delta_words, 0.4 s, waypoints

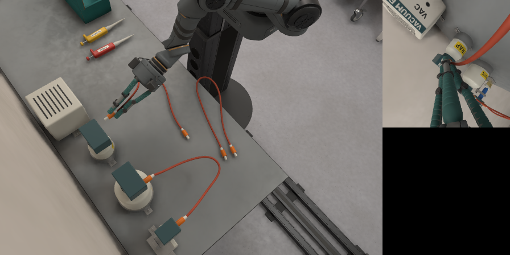R -202 914 476, -69 43 -59, 33 90 27, 18. Base. Camera 1064, 5 91 42, 100 -6 0

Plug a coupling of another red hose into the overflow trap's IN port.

R left 7 up 1 near 22 tipaway 1 close 18
